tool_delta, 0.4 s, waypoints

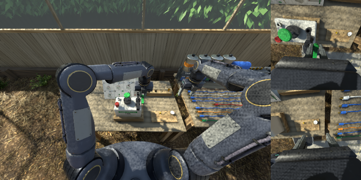R 346 489 393, 0 100 0, 100 0 0, 72. L 51 507 389, -1 100 -1, 100 0 -3, 21. Base. Head 0 49. Camera 798, 0 75 66, 100 0 0

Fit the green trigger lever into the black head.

R500500500 L499494501500501499479 B500500500
